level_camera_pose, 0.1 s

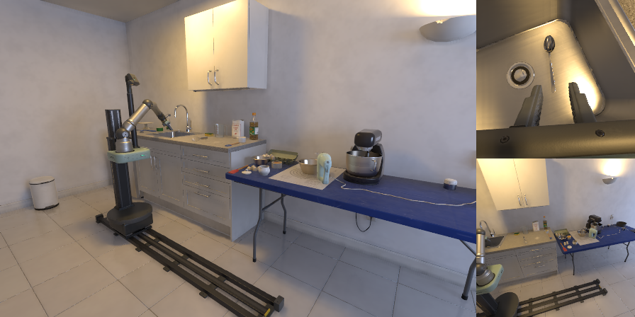R -792 301 2779, 47 83 32, 57 0 -82, 33. Base. Camera 1284, 0 23 97, 100 0 0
R302575945547583532557500418033 B500500500

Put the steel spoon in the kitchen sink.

R297570940550580534557499418033
